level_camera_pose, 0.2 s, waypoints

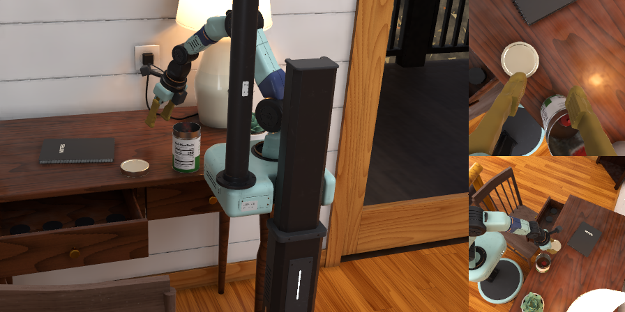R -175 701 1684, -33 91 25, 58 -1 81, 48. Camera 991, 2 43 90, 100 -5 0
R456675671467591525558499581048

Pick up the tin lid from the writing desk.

R445682668458588524550500586079
